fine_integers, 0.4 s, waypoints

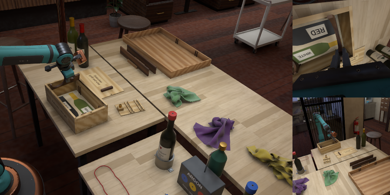R 564 -26 147, 25 30 -92, 15 93 34, 9. Base. Camera -231 -1166 1063, 64 48 -60, 64 -76 9
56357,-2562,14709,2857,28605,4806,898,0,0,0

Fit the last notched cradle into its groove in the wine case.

56738,-2609,10447,3008,29313,5038,0,1,-2,-1
